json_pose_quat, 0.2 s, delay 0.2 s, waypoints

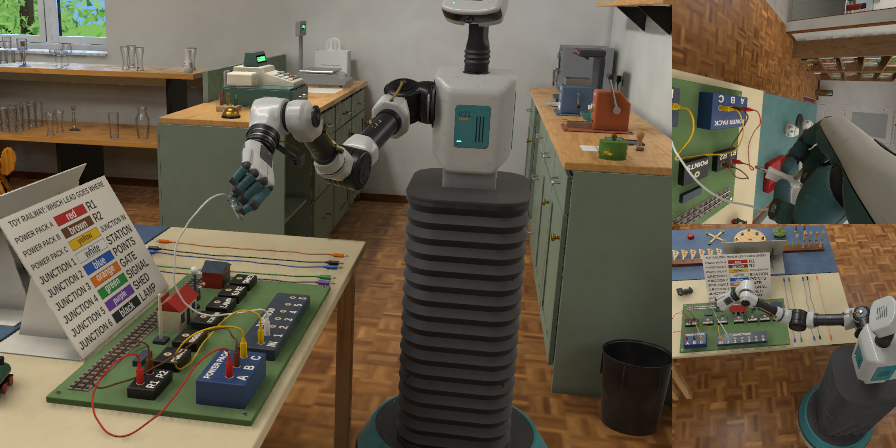R 734 -420 1043, 41 -55 -73, 76 65 -7, 0, tips 18 36 106, 19 56 108, 7 45 62, -10 43 56, -22 42 51. Base. Camera 2112 40 1416, -95 -18 -26, -19 98 2
{"arm": {"position": [0.734, -0.420, 1.043], "rotation": [0.321, 0.378, 0.849, -0.182], "gripper": 0.000, "thumb": [0.018, 0.036, 0.106], "index": [0.019, 0.056, 0.108], "middle": [0.007, 0.045, 0.062], "ring": [-0.010, 0.043, 0.056], "little": [-0.022, 0.042, 0.051]}, "base": [0.000, 0.000, 0.000]}

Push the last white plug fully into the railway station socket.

{"arm": {"position": [0.764, -0.432, 1.010], "rotation": [0.397, 0.385, 0.806, -0.212], "thumb": [0.020, 0.052, 0.097], "index": [0.022, 0.041, 0.098], "middle": [0.007, 0.045, 0.063], "ring": [-0.010, 0.043, 0.057], "little": [-0.021, 0.042, 0.051]}}
